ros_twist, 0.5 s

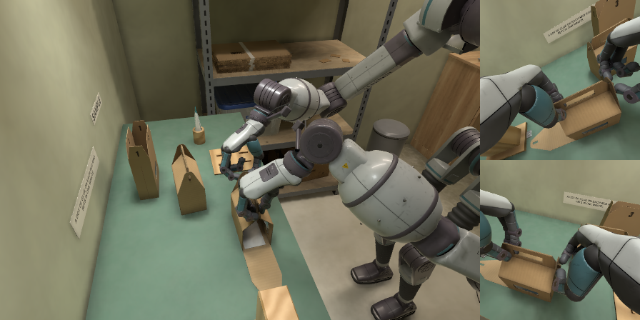R 755 -10 132, -2 43 -90, 100 3 0, 3, tips 24 41 133, 27 75 135, 9 54 93. L 749 121 145, 0 -11 -99, -100 -6 1, 0, tips 22 -48 152, 30 -66 154, 6 -68 152. Base. Camera 895 598 697, -16 -77 -62, -98 21 0

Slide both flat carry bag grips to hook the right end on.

right_twist: {linear: {x: 0.000, y: -0.020, z: 0.066}, angular: {x: -0.03, y: 0.00, z: 0.01}}
right_gripper: {position: 0.003}
right_thumb: {thumb_x: 0.000, thumb_y: 0.000, thumb_z: 0.000}
right_index: {index_x: 0.000, index_y: 0.000, index_z: 0.000}
right_middle: {middle_x: 0.000, middle_y: 0.000, middle_z: 0.000}
left_twist: {linear: {x: 0.000, y: 0.020, z: 0.012}, angular: {x: 0.00, y: 0.00, z: 0.00}}
left_gripper: {position: 0.001}
left_thumb: {thumb_x: -0.002, thumb_y: 0.029, thumb_z: 0.009}
left_index: {index_x: 0.001, index_y: -0.023, index_z: 0.009}
left_middle: {middle_x: -0.001, middle_y: -0.013, middle_z: 0.005}
cmd_vel: {linear: {x: 0.000, y: 0.000}, angular: {z: 0.000}}
